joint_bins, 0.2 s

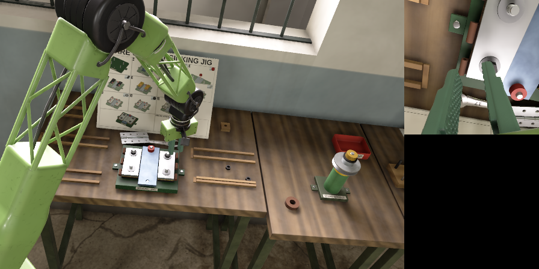R joints -4 27 119 0 34 111, 712 43 68, 0 0 -100, -95 30 0, 25. Torso joints 539. Base. Camera 17 -529 1003, 60 42 -68, 67 -73 15

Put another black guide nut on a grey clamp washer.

134 130 120 128 134 69 60 128 128 128 128
